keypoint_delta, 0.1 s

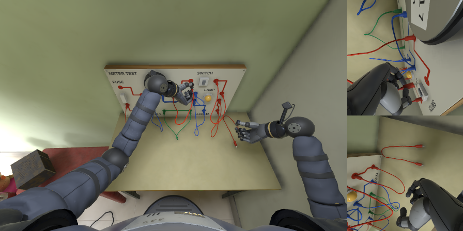R 282 504 333, -86 28 43, 34 94 6, 16, tips 17 25 106, 17 69 107, 6 43 74, -10 40 66, -22 39 60. L 97 404 482, 85 4 53, 3 -100 2, 1, tips 18 -34 106, 19 -56 108, 7 -44 65, -10 -42 58, -22 -41 53. Base. Head 0 52. Camera 695, 0 78 62, 100 0 0

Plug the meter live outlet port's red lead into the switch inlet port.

R500500500498495500501504500t500500500i501501500m500500499r500500500l500500500 L502498508494504510495495509t500496498i501505497m500500500r500501500l500500500 B500500500 E500500
